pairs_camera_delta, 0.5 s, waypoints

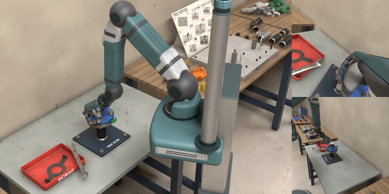R -241 117 1949, -6 87 49, -76 -36 54, 6, tips 18 31 106, 18 61 108, 7 44 66. Base. Camera 1333, 0 -83 -55

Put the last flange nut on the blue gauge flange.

position x=-22 y=-54 z=+67 rotation rx=+0.2 ry=+5.6 rz=+3.6 grip=-4 thumb thumb_x=+0 thumb_y=+2 thumb_z=-1 index index_x=+1 index_y=-4 index_z=-2 middle middle_x=+0 middle_y=+0 middle_z=+0 | base forward=+0 left=+0 turn_left=+0.0
